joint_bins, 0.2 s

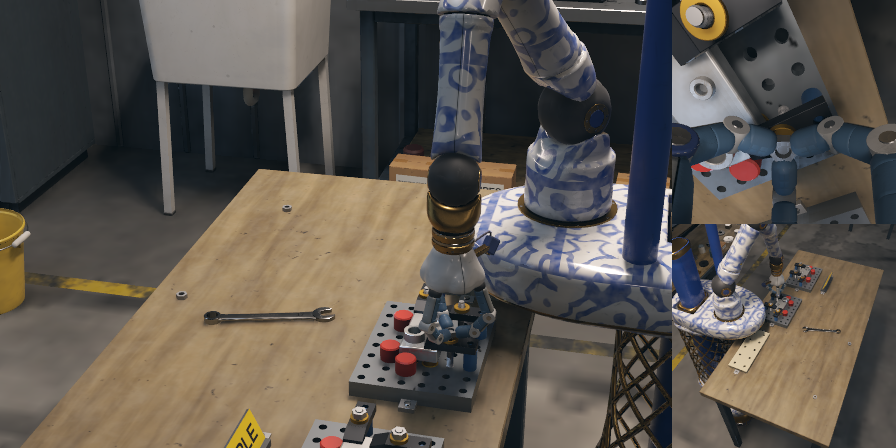R joints -45 28 24 133 -29 25 -29, 194 302 77, 0 -1 -100, -53 85 -1, 12, tips 0 -14 132, 12 7 132, -12 7 132. Torso joints 589. Base. Camera -44 1686 944, 25 -86 -44, -96 -27 -2

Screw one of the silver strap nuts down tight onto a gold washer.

109 124 107 129 151 123 194 0 128 128 128 128 128 128 128 128 128 128 128 128 128
